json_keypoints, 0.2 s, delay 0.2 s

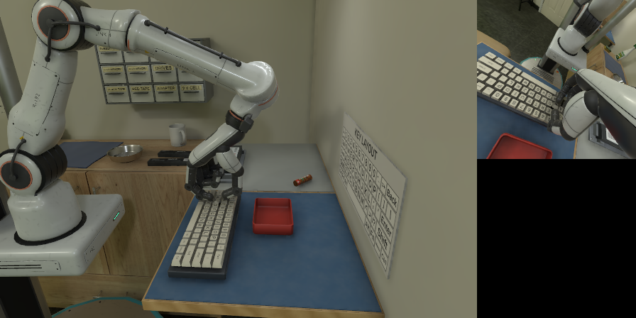R 518 -23 37, 14 -3 -99, -98 16 -14, 8, tips 24 45 154, 25 88 157, 9 61 105, -15 57 94, -30 56 84. Base. Camera 594 -689 412, -3 93 -37, 100 2 -4
{"arm": {"points": [501.9, -19.2, 156.3, 531.9, -24.9, 39.4, 504.7, -20.6, 35.5], "thumb": [24.4, 45.4, 154.4], "index": [24.8, 87.8, 156.9], "middle": [9.0, 61.5, 105.2], "ring": [-14.5, 56.7, 93.6], "little": [-30.2, 55.8, 84.4]}, "base": [0.0, 0.0, 0.000]}

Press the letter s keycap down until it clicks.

{"arm": {"points": [507.5, -19.4, 156.8, 537.3, -25.0, 39.9, 510.5, -20.8, 36.1], "thumb": [24.7, 46.2, 154.9], "index": [24.5, 87.1, 156.7], "middle": [8.9, 61.6, 105.4], "ring": [-14.6, 56.7, 93.5], "little": [-30.4, 55.9, 84.1]}, "base": [-0.1, 0.0, 0.000]}
